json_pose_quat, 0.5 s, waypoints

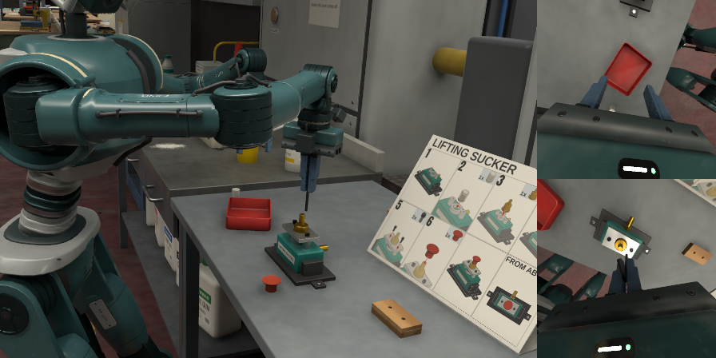R 476 19 186, -1 1 -100, 91 -42 -1, 4. L 350 276 188, 8 -19 -98, -91 -42 0, 64. Base. Camera 417 -1061 547, -2 95 -31, 100 4 5
{"right": {"position": [0.476, 0.019, 0.186], "rotation": [0.007, -0.844, -0.536, 0.002], "gripper": 0.004}, "left": {"position": [0.350, 0.276, 0.188], "rotation": [0.058, 0.837, -0.538, 0.086], "gripper": 0.064}, "base": [0.000, 0.000, 0.000]}

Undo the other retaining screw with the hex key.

{"right": {"position": [0.479, 0.011, 0.174], "rotation": [0.004, -1.000, 0.010, 0.004], "gripper": 0.000}, "left": {"position": [0.350, 0.277, 0.188]}}
